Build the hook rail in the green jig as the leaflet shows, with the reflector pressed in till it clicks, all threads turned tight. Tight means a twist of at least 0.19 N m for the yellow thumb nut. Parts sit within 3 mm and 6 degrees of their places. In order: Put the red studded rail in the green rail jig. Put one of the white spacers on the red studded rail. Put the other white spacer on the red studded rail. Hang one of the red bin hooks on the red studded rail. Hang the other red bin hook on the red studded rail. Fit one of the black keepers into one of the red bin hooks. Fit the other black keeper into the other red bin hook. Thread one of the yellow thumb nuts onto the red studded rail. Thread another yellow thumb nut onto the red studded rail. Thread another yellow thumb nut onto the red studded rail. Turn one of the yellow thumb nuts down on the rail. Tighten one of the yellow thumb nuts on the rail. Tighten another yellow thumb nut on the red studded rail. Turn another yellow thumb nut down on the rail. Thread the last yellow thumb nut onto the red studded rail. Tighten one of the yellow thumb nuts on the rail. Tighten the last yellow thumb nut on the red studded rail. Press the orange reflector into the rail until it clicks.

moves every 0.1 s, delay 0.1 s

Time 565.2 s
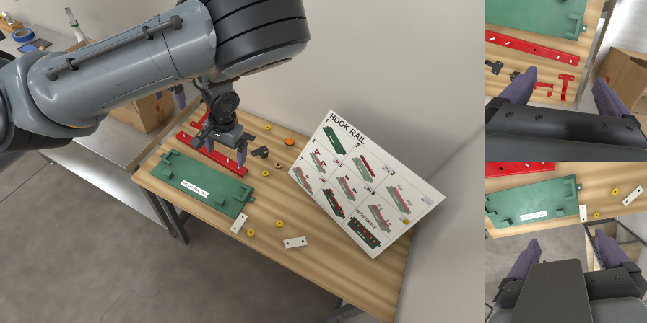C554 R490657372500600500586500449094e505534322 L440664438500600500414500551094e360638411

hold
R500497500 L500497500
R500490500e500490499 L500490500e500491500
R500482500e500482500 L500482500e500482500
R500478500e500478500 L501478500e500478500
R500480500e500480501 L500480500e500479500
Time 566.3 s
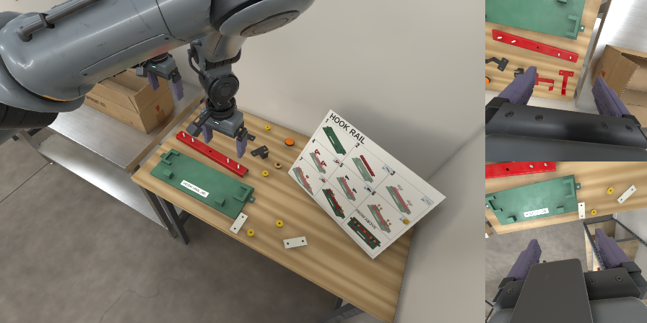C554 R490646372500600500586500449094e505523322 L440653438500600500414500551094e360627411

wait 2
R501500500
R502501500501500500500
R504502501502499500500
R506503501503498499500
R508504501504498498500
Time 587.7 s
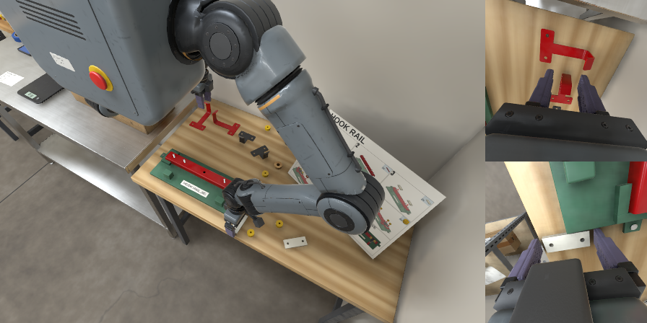C554 R498729351500600500554500584090e551612311 L462704480500600500548500588042e398640418

hold
R500500500500500500460
R500500500500500500490
R500500500500500500490
R500500500500500500490
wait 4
R500499500
R500492500
R499484501
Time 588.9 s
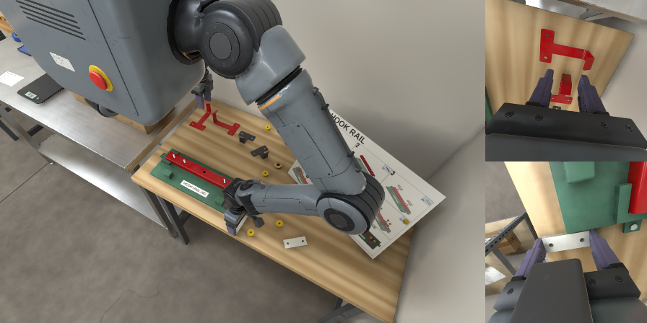C554 R498728352500600500554500584075e551612311 L462704480500600500548500588042e398640418

R494477507500504500500
R488473513500509500500
R482477519500513500500
R479484524500516500500
R476489526500517500500
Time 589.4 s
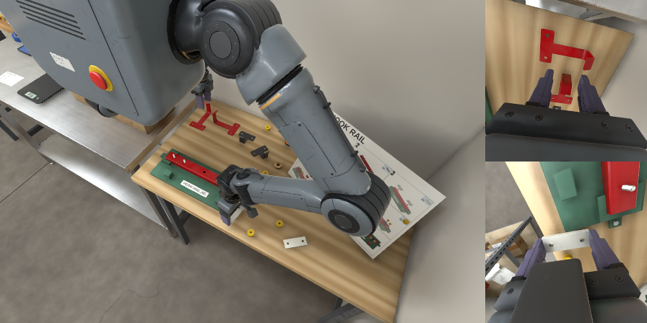C554 R493717357500600500564500577075e551610310 L463704480500600500548500588042e398640418

R476492525500517500500
R476494525500517500500
R476495525500517500500
R477496525500517500500
R477496525500517500500
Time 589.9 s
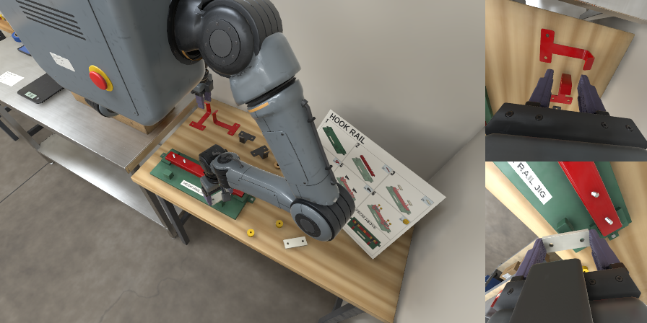C554 R480712371500600500586500552075e538621312 L462704480500600500548500588042e398640418

R477495525500517500500
R477495525500517500500
R476496525500517500500
R476496526500517500500
R477496525500517500500
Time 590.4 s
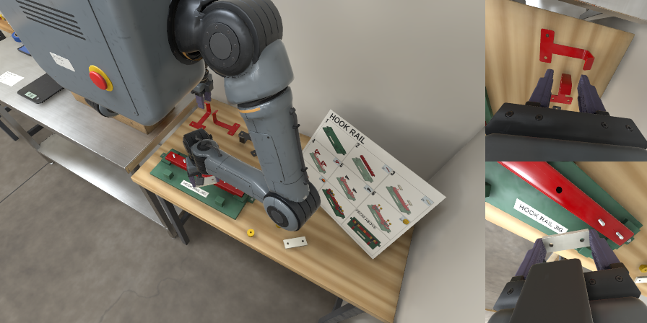C554 R467710385500600500598500520075e527631322 L462704480500600500548500588042e398640418

R477496525500517500500
R476495525500517500500
R476495525500517500500
R477496525500517500500
R477496525500517500500
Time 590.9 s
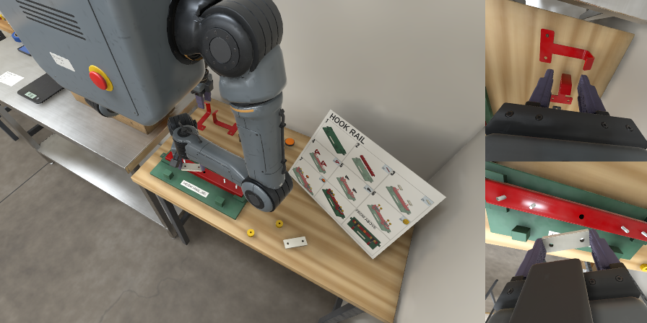C554 R454707400500600500599500487075e515638337 L462704480500600500548500588042e398640418

R476497524500517500500
R477498524501516500500
R480500522500515500500
R483502519500513500500
R488503512500508501500
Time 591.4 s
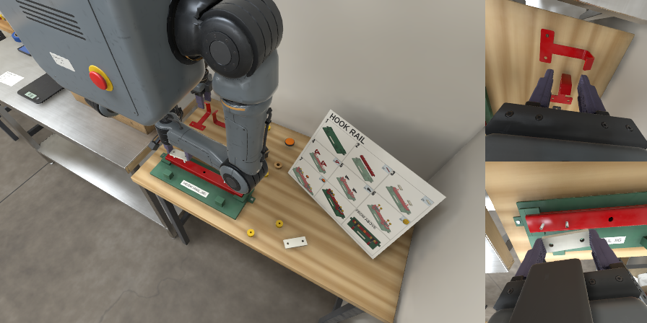C554 R442706413500600499590500456075e501640350 L462704480500600500548500588042e398640418

R494504506500504501500
R499504502
hold
R500500500
hold
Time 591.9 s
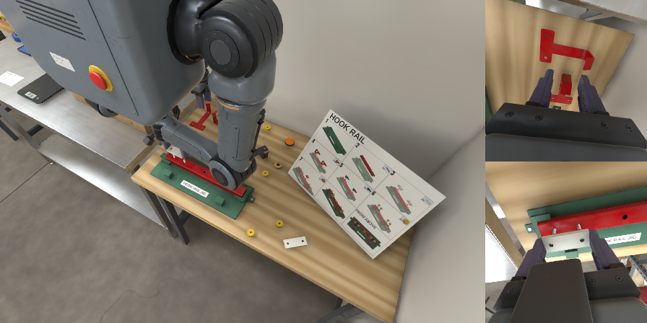C554 R439708417499600499586500449075e496640352 L462704480500600500548500588042e398640418

R500501500
R500506500501500499500
R500511500
R500512500
R501512500
R501511500
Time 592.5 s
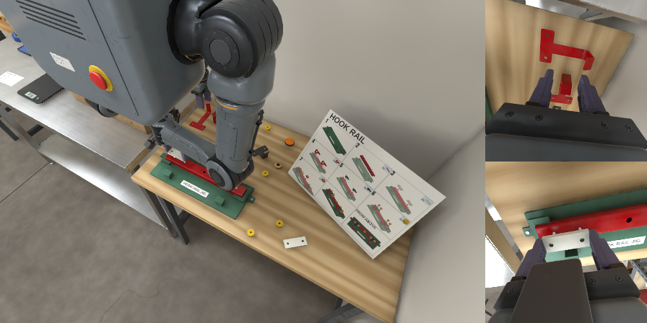C554 R439712417500600500586500449075e494640351 L462704480500600500548500588042e398640418

R500510500
R499511500
R500512500
R500510500
R500507500
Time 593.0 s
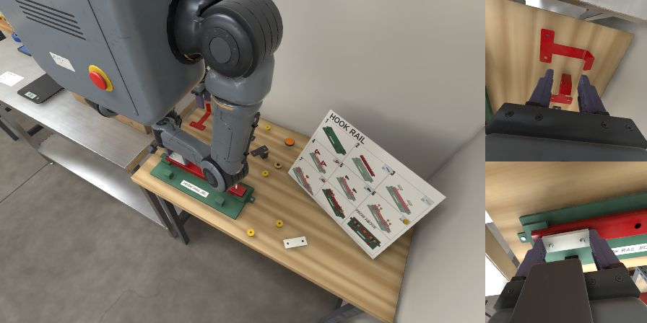C554 R439719417500600500586500449075e491640350 L462704480500600500548500588042e398640418

hold
hold
R500501500500501500511
hold
hold
hold
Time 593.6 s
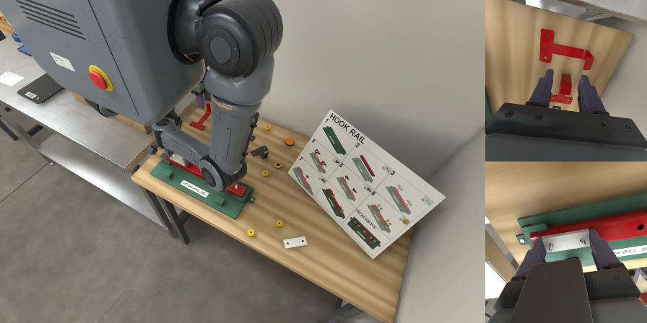C554 R439720417500600500586500448075e490639350 L462704480500600500548500588042e398640418

hold
hold
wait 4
R500498500
R501490499
R502482497
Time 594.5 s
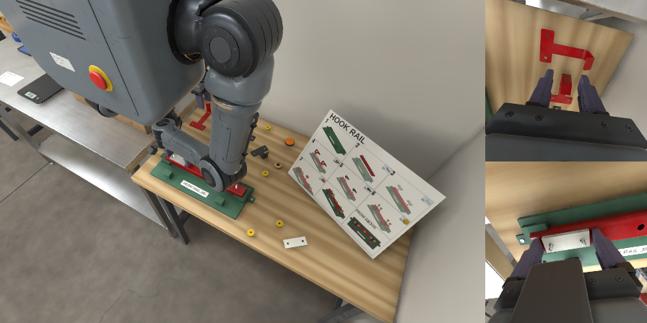C554 R439720417500600500586500448086e490639350 L462704480500600500548500588042e398640418

R508477486500502500500
R515475474500505500500
R521483462500507500500
R524492456500509500500
R526497454500509500500
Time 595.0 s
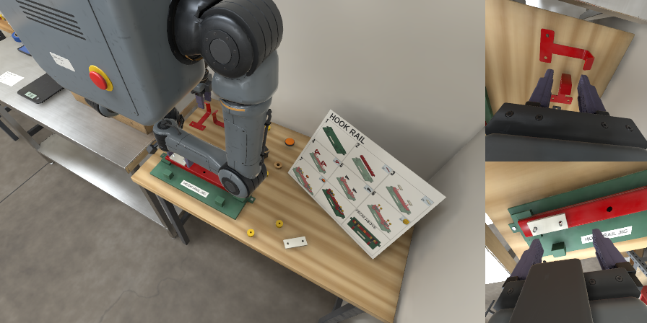C554 R445709406500600501582500443086e504640344 L462704480500600500548500588042e398640418

R527499454499509499500
R528500454499510499500
R529501456500510500500
R531501456500509500500
R532500458500509500500e522475455
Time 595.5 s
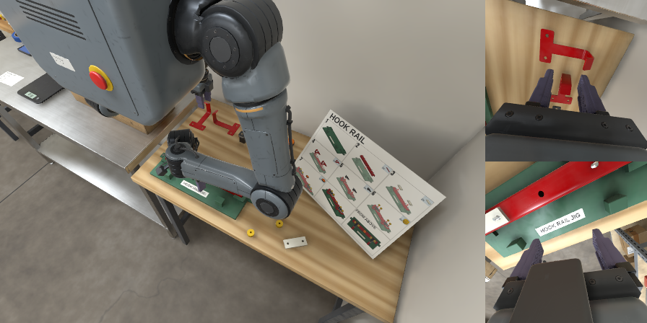C554 R460708381500600500570500429086e522634327 L462704480500600500548500588042e398640418

R535500461500510500500e519469451
R537501462500510500500e516463450
R539501464500509500500
R541500467500509500500
R543500471500510500500
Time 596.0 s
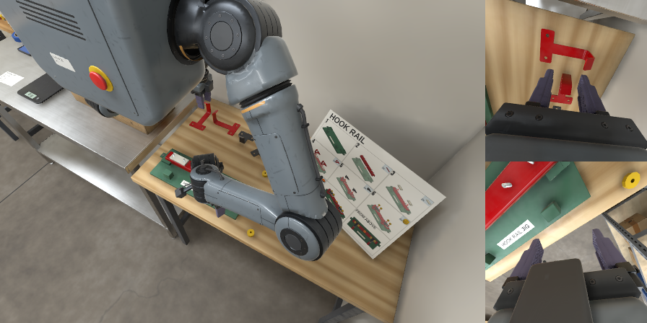C554 R479708358500600500556500417086e532615300 L462704480500600500548500588042e398640418

R545500473500510500500e528459483
R547500476500509500500e532462493
R549500480500509500500e533465500
R549500484500510500500
R550500487500510500500
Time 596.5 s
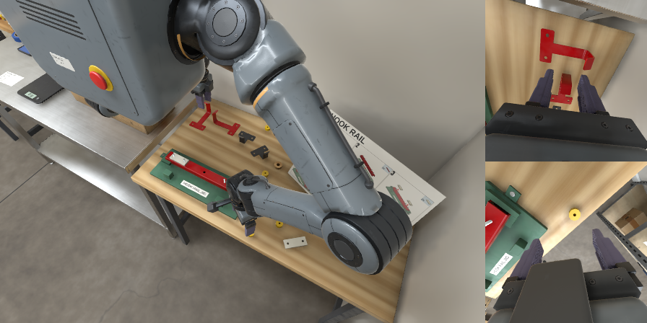C554 R505708344500600500540500408086e548593291 L462704480500600500548500588042e398640418

R551501487500509500500
R551502487500509500500
R549504488500509500500
R546509489499508500500
R538517491499506500500
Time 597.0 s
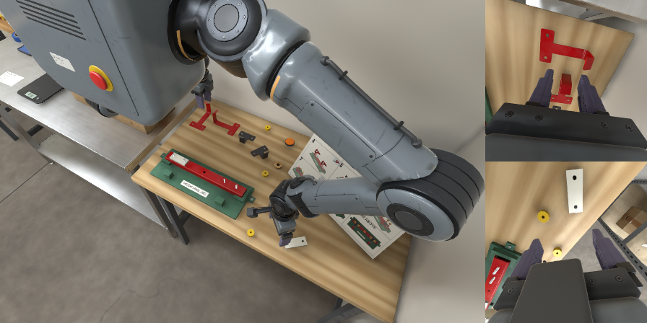C554 R533709336500600500522500403086e563578297 L463704480500600500548500588042e398640418

R529522494500505500500
R515520496
R506513499500501500500
R501506499
hold
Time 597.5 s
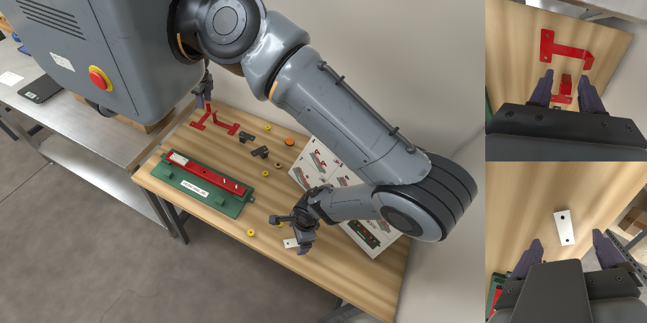C554 R546718333500600500515500401086e561582297 L462704480500600500548500588042e398640418

R500500500
hold
R500501500500500500460
R500507501500500500460
R500514502500500500460
R499519502
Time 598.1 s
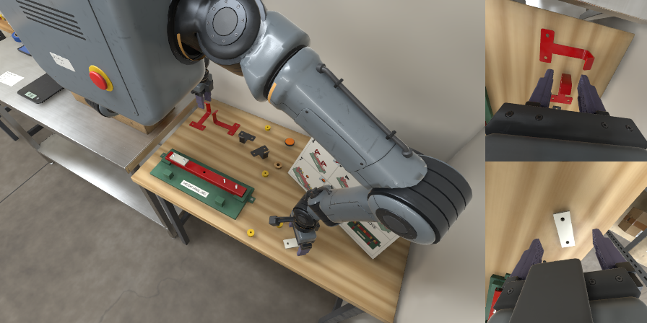C554 R546720333500600500515500401085e560584297 L463704480500600500548500588042e398640418

R500519501501500500474
R500514500
R500509500
hold
R500501500
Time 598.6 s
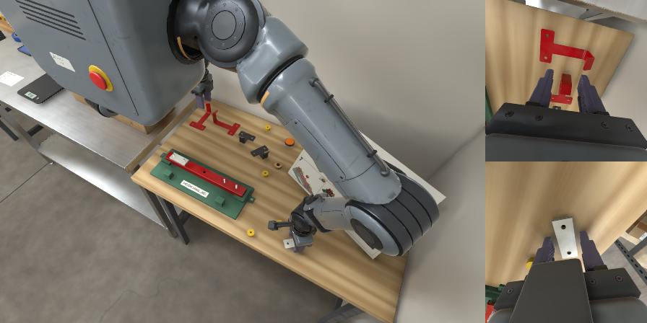C554 R546728333500600501515501401044e554592296 L462704480500600500548500588042e398640418

hold
hold
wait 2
R500500500499500500460 L509500496
R500500500499500500460 L519500492
R501500500500500500460 L530500487
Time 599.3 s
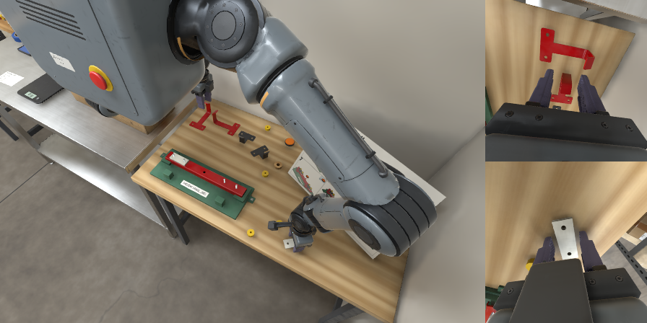C554 R545729333500600500515500401044e554592296 L464704479500600500548500588042e399640418

R500500500501500500460 L537502483
R500500500500500500471 L537504484
R500500500 L531506487
L519507492
R500498500 L509507496500501500500
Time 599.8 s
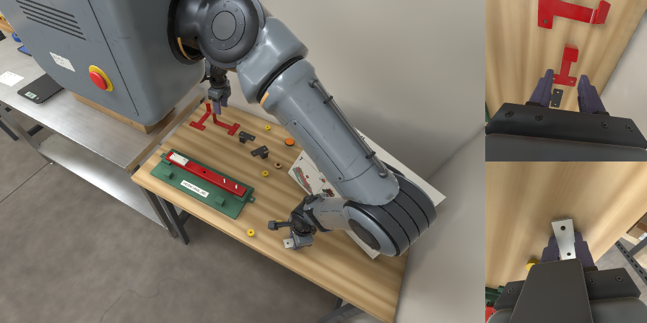C554 R546729333500600500515500401029e554592296 L482705471500600500548500588042e406639423

R499492500 L502504498
R497486503500502500500
R488483512500505500500
R476483522500508500500
R467485530500511500500e494508499
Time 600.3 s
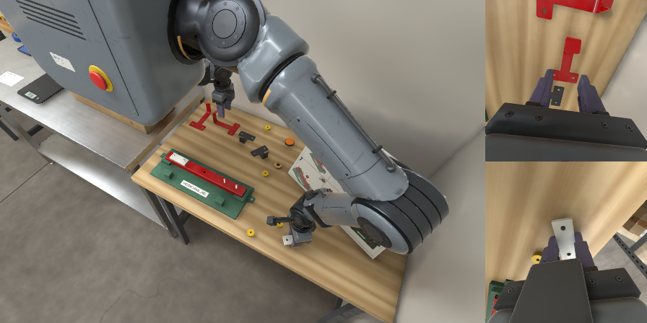C554 R543723335500600500511500401029e556589296 L484707470500600500549500587042e407639424

R464486533500513500500e489515499
R463487535500513500500e483521499
R462488535500513500500e479525499
R462488535500513500500
R462488534500513500500
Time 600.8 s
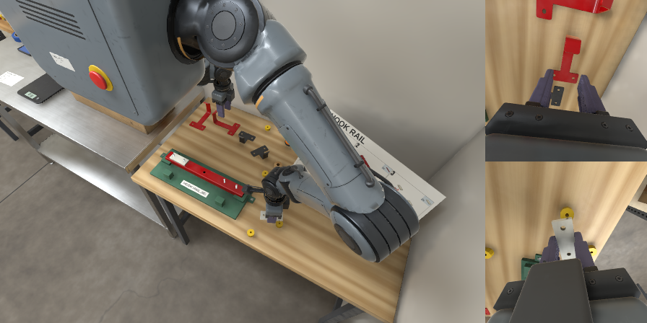C554 R524715354500600500487500401029e549598295 L484707470500600500549500587042e407639424

R462488535500513500500e461532501
R462488535500513500500e448533499
R463489534500513500500e449530503
R464490533500512500500
R467493531500511500500 L501500500
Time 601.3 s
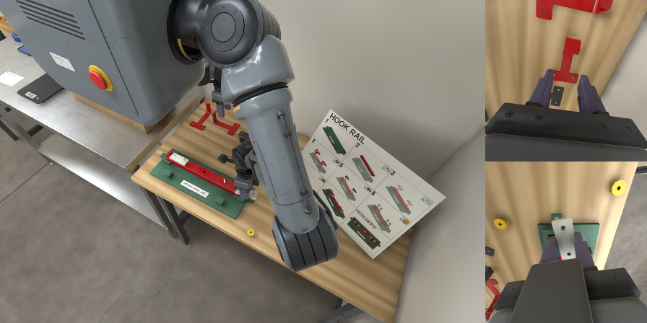C554 R503709373500600500463500407029e525615296 L484707470500600500549500587042e407639424

R472497527500510500500
R481501517501507500500
R490503509501503500500e500506509
R498503502500501500500
hold
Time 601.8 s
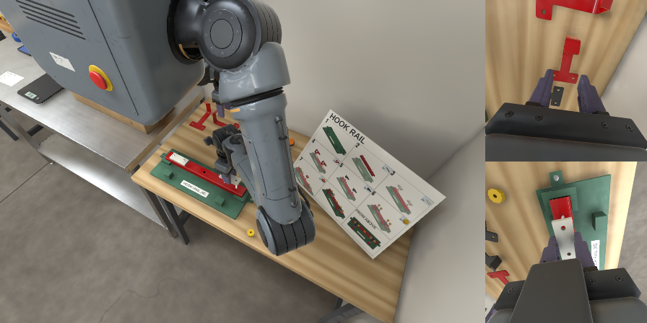C554 R491708386500600500449500414029e521624306 L484707470500600500549500587042e407639424

R500500500
hold
R500501500 L500502500
R501506500 L500510500
R501511501 L501520501
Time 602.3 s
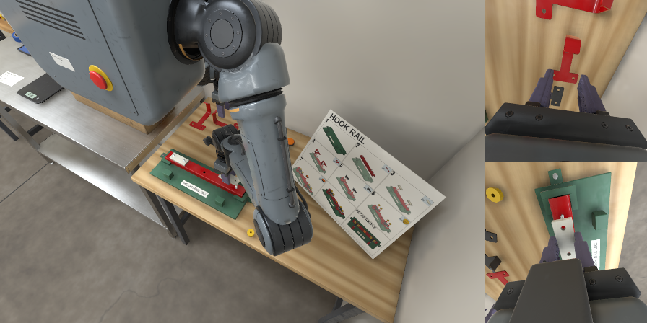C554 R490708386500600500449500414029e521624306 L484708470500600500549500587042e407639425

R501513502 L500528501
R501513502 L500532501
R501511501 L500532500
R500509500 L500528500
R500511499 L500520500
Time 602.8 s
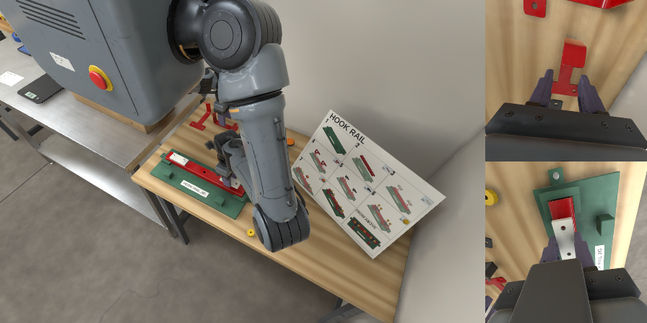C554 R491715387500600500449500414029e520626308 L484723470499600500549500587042e410638429

R500512500 L500512500
R500510501 L500505500
R500507500
R500504500
hold
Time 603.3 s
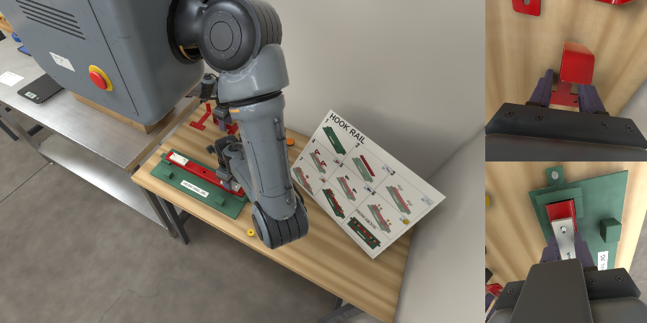C554 R491720387500600500449500414029e520627310 L484729470500600500549500587042e412637431

hold
R500500500
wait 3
R500500500500500500513 L500501500499500500460
L500501500499500500460
L500500500500499500460
hold
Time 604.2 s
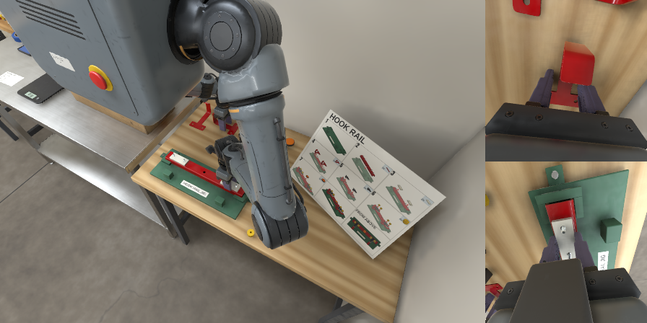C554 R491720387500600500449500414029e520627310 L484729470500600499549501587042e412637431

L500500500500500500469
hold
hold
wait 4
R501493500500499500500
R502484500500498500500
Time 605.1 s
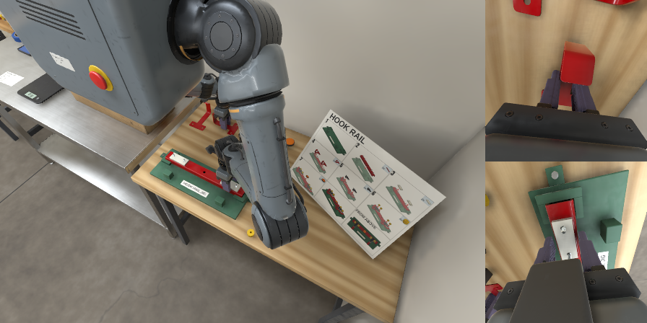C554 R491720387500600500449500414042e520627310 L484729470500600500548500588023e412637431

R507483499500493500500 L501494500
R513487499500488500500 L501486499
R517491499500484500500 L501478493500497500500
R518494499500483500500 L500472484500492500500
R518496498500483500500 L500475474500488500500
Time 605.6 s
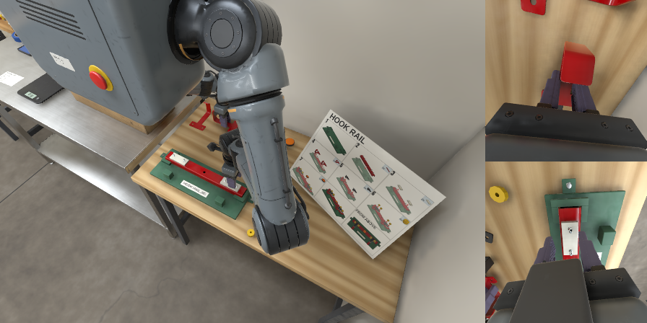C554 R496713386500600500465500406042e519624306 L485723469500600500547500588023e410638428

R518497499500482500500e502499499 L501481467500485500500
R519498499500482500500 L501488464500483500500
R519499499500483500500 L502492464500483500500
R518500498499483500500 L501494464500483500500
R518500499499482500500 L501496464500483500500
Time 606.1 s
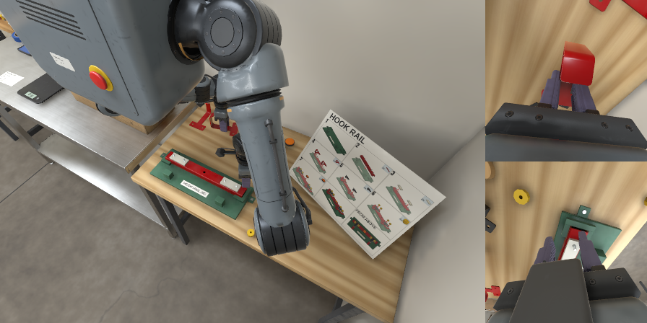C554 R506711385500600500498500400042e520623305 L485714451500600500519500598023e402640418

R518499500500482500500 L501497464500483501500
R518499500500483500500e514499505 L501497464499483501500
R517499501500483500500 L502496464499483500500
R515500503500482500500 L501496464500483500500
R513500504500482500500 L500497464500483500500
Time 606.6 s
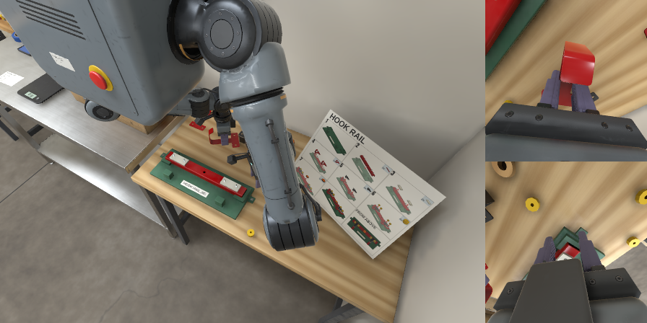C554 R516711385500600500532500405042e526623307 L485712431500600500486500599023e398640413

R513500504500483500500 L501497465500483500500
R512499505500483500500 L501496464500483500500
R511499506500482500500 L502496464500483500500
R510500507500482500500 L501496465500484500500
R509500508500483500500 L501496464500484500500
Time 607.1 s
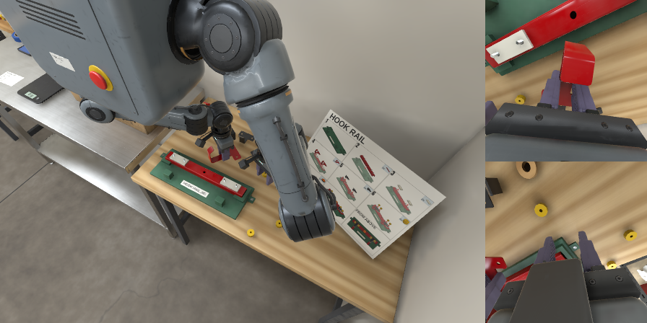C554 R523710387500600500563500422042e534623311 L485710411500600500454500589023e397640411

R508499510499483500500 L501497464499483500500
R506499510499482500500 L501497464499483500500
R505500512500482500500 L501497464500483500500
R504500512500483500500 L501498464500483501500
R503499513500483500500 L501500467499485501500
